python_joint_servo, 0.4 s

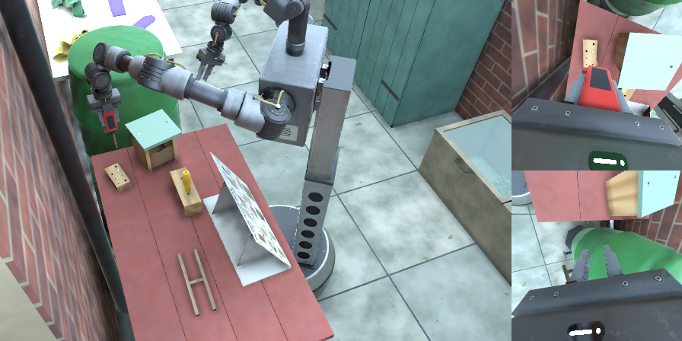R joints 91 51 -94 135 -63 -18 30, 454 -196 259, 32 37 -88, 56 67 48, 27. L joints 108 3 -134 47 -69 42 -96, 683 202 310, 0 0 -100, -77 -64 0, 42. Torso joints 837. Base. Camera -110 1382 1576, 13 -65 -75, -97 -23 4
right.servo_j([1.588, 0.883, -1.643, 2.359, -1.093, -0.314, 0.530])
right.gripper.move(0.027)
left.servo_j([1.880, 0.060, -2.338, 0.818, -1.211, 0.730, -1.679])
left.gripper.move(0.042)
torso.move(0.837)
base.move(0.000, 0.000, 0.000)

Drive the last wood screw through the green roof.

right.servo_j([1.589, 0.885, -1.643, 2.363, -1.093, -0.314, 0.532])
left.servo_j([1.707, 0.049, -2.340, 0.700, -1.134, 0.654, -1.691])
left.gripper.move(0.032)
